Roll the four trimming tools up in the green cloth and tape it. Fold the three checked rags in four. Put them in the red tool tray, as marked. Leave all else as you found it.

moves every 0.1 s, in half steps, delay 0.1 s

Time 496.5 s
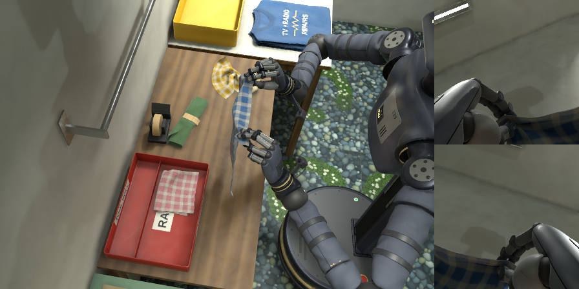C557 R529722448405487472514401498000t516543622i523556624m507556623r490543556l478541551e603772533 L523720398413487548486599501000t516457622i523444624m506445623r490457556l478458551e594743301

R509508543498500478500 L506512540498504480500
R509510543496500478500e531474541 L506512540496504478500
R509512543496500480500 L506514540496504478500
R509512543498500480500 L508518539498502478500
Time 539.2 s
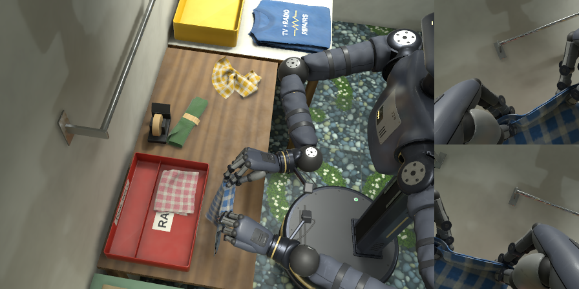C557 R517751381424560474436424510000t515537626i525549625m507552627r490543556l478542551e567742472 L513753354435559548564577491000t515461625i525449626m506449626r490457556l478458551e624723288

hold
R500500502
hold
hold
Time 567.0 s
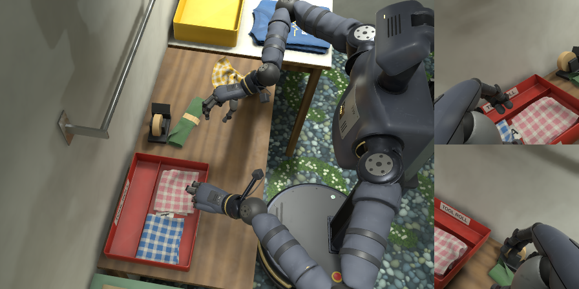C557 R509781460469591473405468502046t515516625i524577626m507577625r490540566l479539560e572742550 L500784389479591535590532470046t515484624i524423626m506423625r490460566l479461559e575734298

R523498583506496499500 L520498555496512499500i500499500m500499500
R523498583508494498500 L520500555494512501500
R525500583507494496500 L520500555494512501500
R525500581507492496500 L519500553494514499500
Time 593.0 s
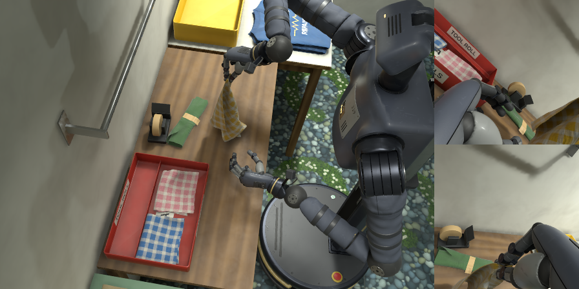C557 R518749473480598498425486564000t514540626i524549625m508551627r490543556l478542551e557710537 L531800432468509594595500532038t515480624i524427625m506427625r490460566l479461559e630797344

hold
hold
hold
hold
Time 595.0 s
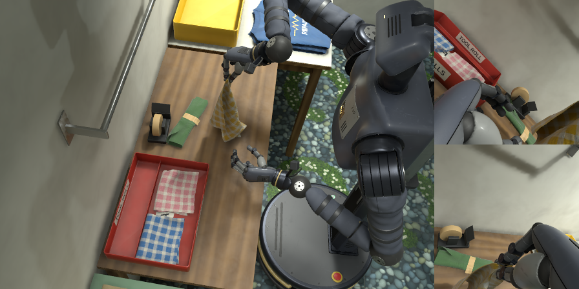C557 R517749473480598498425486564000t514540626i524549625m508551627r490543556l478542551e557711537 L531800436457509590590500543037t515480624i523428625m506427625r490460566l479461559e635799352

Le428496437
Le422492440
L502502510500492500500t500499500e449500480
L503502526500480500500e496516540
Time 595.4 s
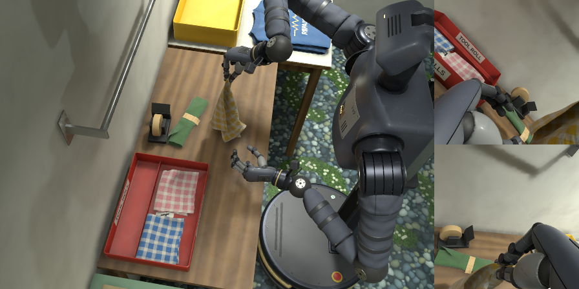C557 R518749473480598498425486564000t514540626i524549625m508551627r490543556l478542551e557711537 L531800436456508589590500544037t515480624i523428625m506427625r490460566l479461559e620798339

L506500540500472500500e527528582
L507500543500468500500e534526597
L503500544500468500500t500497500i500502500m500501500e529518600
L499502543500468500500t500493499i500504499m500503499r500499498l500500498e523512601
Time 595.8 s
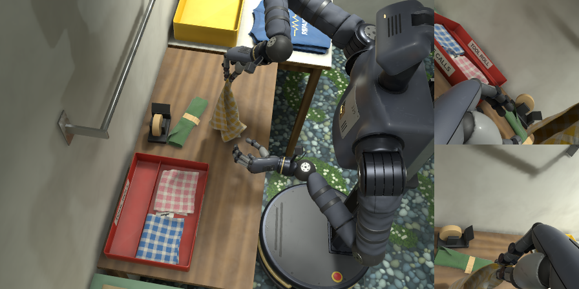C557 R518749473480598498425486564000t514540626i524549625m508551627r490543556l478542551e557711537 L531800444436508577577500564036t515478624i523428625m506427625r490460566l479461559e624803358

L495502544500468500500t500498500i500501500m500501500r500499500l501500500e513508602
L489500547500468498500t500501500r500500501l500500501e494506597
L485498546502470500500t500503501m500500501l500500501e473506585
L482500541500474500500e460504572
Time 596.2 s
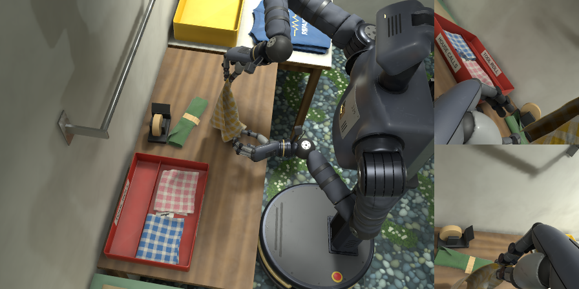C557 R518749473480598498425486564000t514540626i524549625m508551627r490543556l478542551e557711537 L529800453420508560560500580033t515476624i523429625m506429625r490460566l479461560e623805378

L484500532500480500500e462500553
L488500521500488500500e470498533
L494500509500494498500e481500516
hold
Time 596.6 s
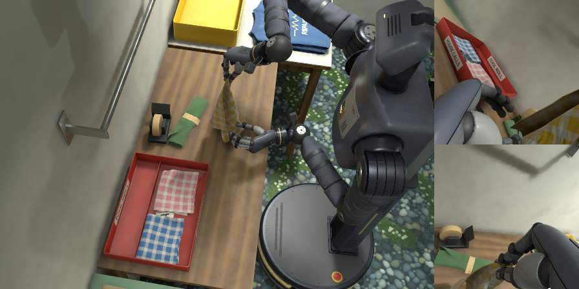C557 R517749473480598498425486564000t514540626i524549625m508551627r490543556l478542551e557711537 L526800458415508551551500586033t515477625i523429625m506429625r490460566l478461560e617805386

hold
hold
hold
hold
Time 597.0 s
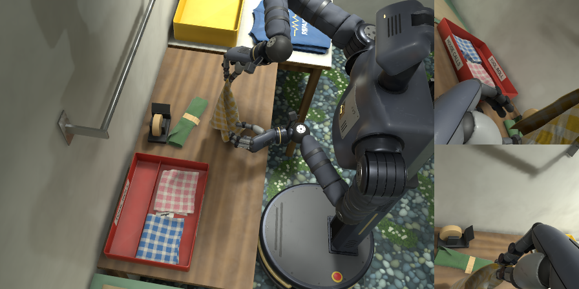C557 R518749473480598498425486564000t514540626i524549625m508551627r490543556l478542551e557711537 L526800458414509551551500586033t515477625i523429625m506429625r490460566l478461560e616805386

hold
hold
hold
hold
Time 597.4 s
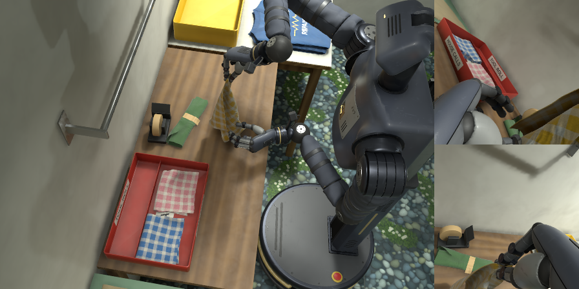C557 R518749473480598498425486564000t514540626i524549625m508551627r490543556l478542551e557711537 L526800458414509551551500586033t515477625i523429625m506429625r490460566l478461560e616805386

hold
hold
hold
hold
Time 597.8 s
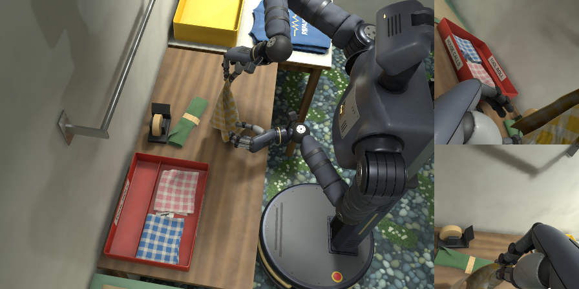C557 R518749473480598498425486564000t514540626i524549625m508551627r490543556l478542551e557711537 L526800458414509551551500586033t515477625i523429625m506429625r490460566l478461560e616805386

hold
hold
hold
hold
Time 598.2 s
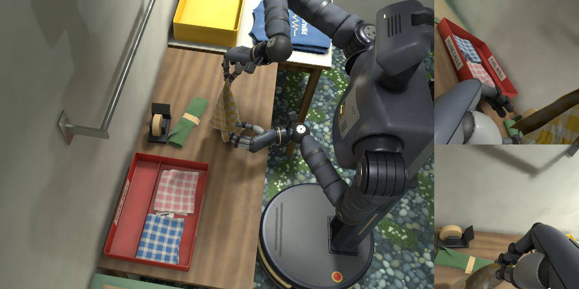C557 R518749473480598498425486564000t514540626i524549625m508551627r490543556l478542551e557711537 L526800458414509551551500586033t515477625i523429625m506429625r490460566l478461560e616805386

hold
hold
L496500499
L491500496t500499500i500501500m500501500e480504492
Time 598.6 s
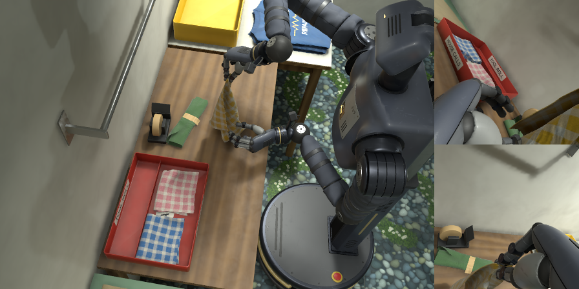C557 R518749473480598498425486564000t514540626i524549625m508551627r490543556l478542551e557711537 L526800458414509551551500586033t515477625i523429625m506429625r490460566l478461560e616805386

L482500493e462506483
L474500493t500498500e451504481
L469500496t500499500e446502487
L467500501t500498500i500501500m500501500e445500491
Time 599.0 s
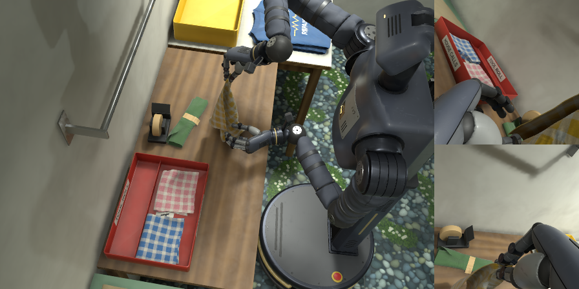C557 R518749473480598498425486564000t514540626i524549625m508551627r490543556l478542551e557711537 L521800457414508551551500586031t515476625i523430625m506430625r490460566l478461560e607806383

L468500505t500499500e445498493
L470500504e450496494
L476500503t500501500e460496494
L486500501e473496495
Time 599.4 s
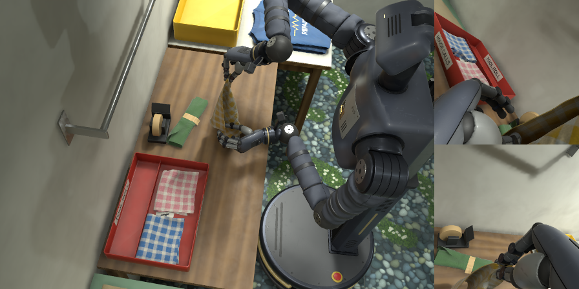C557 R518749473480598498425486564000t514540626i524549625m508551627r490543556l478542551e557711537 L515800458414508551551500586029t515475625i523431625m506431625r490460566l478461560e596805382

L494500501
hold
hold
hold
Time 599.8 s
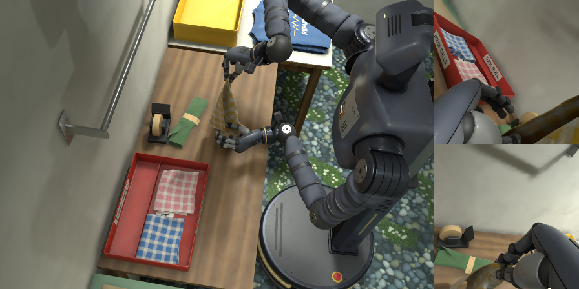C557 R518749473480598498425486564000t514540626i524549625m508551627r490543556l478542551e557711537 L514800458414509551551500586030t515476625i523431625m506431625r490460566l478461560e594805382

hold
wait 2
L500498502t500498500i500502500m500502500e491500498
L503498504t500496499r500500499e485498497
Lt500491498i500504499m500504499r500500498l501500498
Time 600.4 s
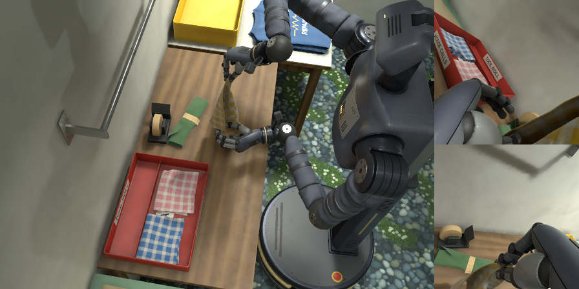C557 R518749473480598498425486564000t514540626i524549625m508551627r490543556l478542551e557711537 L514800458414509551551500586028t515475625i523432625m506432625r490460566l478461560e594805382

L502500502t500495500i500505500m500505500r499500500l501500500
L503500504r500500501
L503500505t500501500i500499500m500501500r500500501l500500501e487498499
Lt500495499i500503499m500503499r500500499l500500499
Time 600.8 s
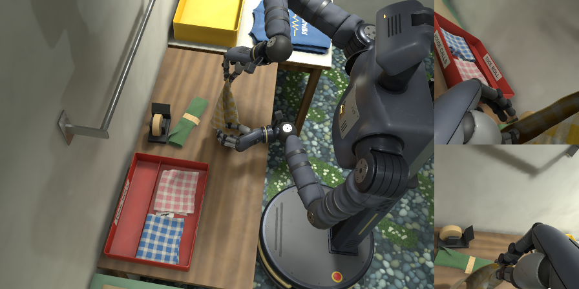C557 R518749473480598498425486564000t514540626i524549625m508551627r490543556l478542551e557711537 L514800459414509551551500586018t515469624i523437625m506437625r490460566l479461559e593804382

L500500502t500497500i500505500m500505500r500499500l500500501
L503500504i500503501r500500501l500500501
L503500504t500498501i500503501m500504501r500500501l500500501
L503500504t500497500i500504500m500503500e494498499
